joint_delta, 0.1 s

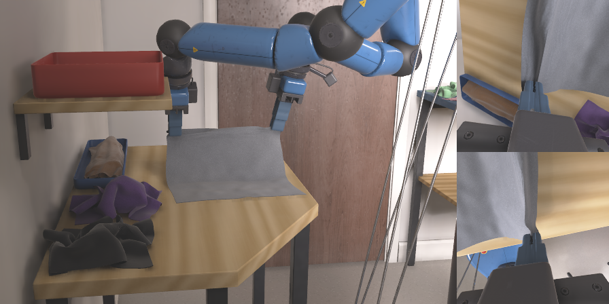R joints -25 -18 128 -15 -104 18, 335 -158 114, 20 -19 -96, 3 -98 20, 2. L joints -29 35 58 20 -81 -150, 570 -147 113, 1 -40 -92, -3 91 -40, 2. Torso joints 766. Base. Camera 614 1100 402, -13 -96 -27, -99 13 0

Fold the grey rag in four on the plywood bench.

R497502501499495502498 L503497507504497499498 B500500500
